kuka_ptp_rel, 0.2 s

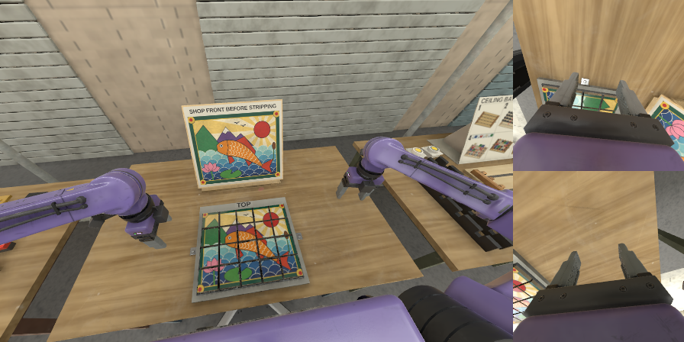R joints 134 86 43 116 -57 -103 -106, 420 -400 83, 0 0 -100, -23 -97 0, 70. L joints 141 64 40 135 -51 -88 -5, 366 230 113, 0 -2 -100, 100 -1 0, 70. Torso joints 742. Base. Camera 127 -10 605, 66 -10 -75, -15 -99 0

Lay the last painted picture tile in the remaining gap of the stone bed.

L: PTP_REL {A1 0.79, A2 1.30, A3 -0.90, A4 -0.19, A5 -0.07, A6 -0.89, A7 -0.79}
